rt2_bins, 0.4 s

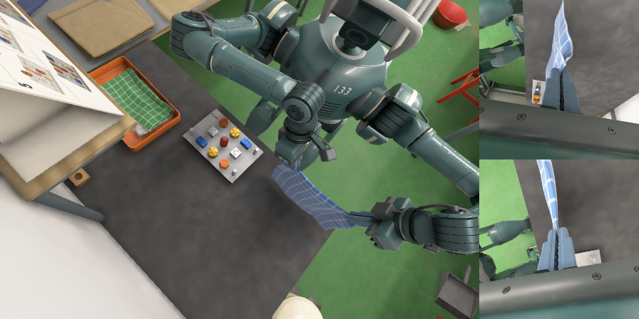R 355 80 233, 4 34 -94, 99 -11 0, 2. L 372 274 233, -2 -35 -94, 100 -10 1, 2. Base. Camera 668 26 800, -37 -10 -92, -60 78 16

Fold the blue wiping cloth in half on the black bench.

0 125 129 128 128 128 128 247 126 129 128 129 129 128 247 128 128 128
